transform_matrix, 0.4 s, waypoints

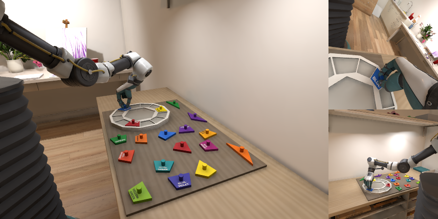R 547 -212 47, 3 4 -100, -8 100 4, 4, tips 14 37 124, 24 58 126, 6 54 125, -10 40 64, -22 39 57. Base. Camera -221 -748 407, 85 35 -39, 37 -93 -3
matrix: -0.996 -0.085 0.026 0.547 -0.084 0.996 0.041 -0.212 -0.030 0.039 -0.999 0.047; gripper: 0.004; thumb: 0.014 0.037 0.124; index: 0.024 0.058 0.126; middle: 0.006 0.054 0.125; ring: -0.010 0.040 0.064; little: -0.022 0.039 0.057
base: 0.000 0.000 0.000

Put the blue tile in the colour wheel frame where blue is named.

matrix: -0.996 -0.085 0.026 0.547 -0.084 0.996 0.041 -0.212 -0.030 0.039 -0.999 0.049; gripper: 0.011; thumb: 0.014 0.032 0.125; index: 0.024 0.063 0.126; middle: 0.006 0.059 0.125; little: -0.021 0.039 0.057
